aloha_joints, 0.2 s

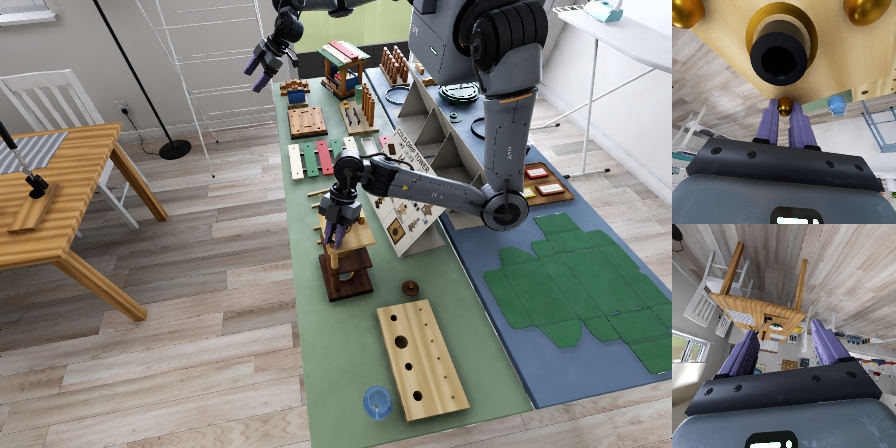R joints 48 54 -46 117 -72 -52 103, 567 -271 467, 71 -3 -71, -25 92 -29, 74. L joints -11 28 -13 124 8 -97 63, 401 332 303, 27 32 -91, -76 65 0, 19. Torso joints 786. Base. Camera 457 810 974, -9 -62 -78, -98 18 -3
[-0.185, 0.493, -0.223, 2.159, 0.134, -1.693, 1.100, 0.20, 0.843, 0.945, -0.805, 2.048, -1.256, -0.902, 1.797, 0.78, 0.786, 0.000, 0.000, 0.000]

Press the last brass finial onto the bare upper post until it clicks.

[-0.184, 0.496, -0.225, 2.159, 0.134, -1.694, 1.103, 0.34, 0.843, 0.945, -0.805, 2.048, -1.256, -0.902, 1.797, 0.78, 0.786, 0.000, 0.000, 0.000]
